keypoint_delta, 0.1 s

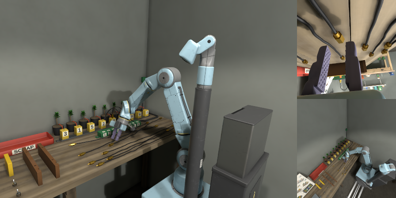R -163 467 952, -30 87 -40, 80 0 -60, 24. Base. Camera 510, 1 23 97, 100 -5 0

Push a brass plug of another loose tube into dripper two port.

R498503498499499500499499500 B500500500
